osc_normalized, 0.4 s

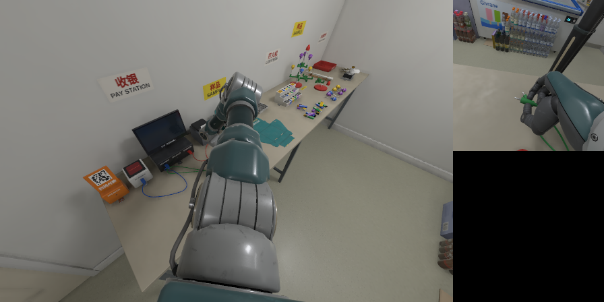R 77 -599 889, -33 -23 -92, -57 82 -1, 1, tips 18 34 106, 19 56 108, 6 45 64, -10 42 56, -22 42 51. Base. Head -83 48. Camera 60 -86 1544, 8 -67 -74, -99 -12 0

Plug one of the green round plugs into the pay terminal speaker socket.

[0.258, 0.122, 0.069, 0.001, -0.002, 0.600, 1.00, 0.000, 0.000, 0.000, 0.000, 0.000, 0.000, 0.000, 0.000, 0.000, 0.000, 0.000, 0.000, 0.000, 0.000, 0.000, 0.000, 0.000, 0.000, 0.000, 0.000]
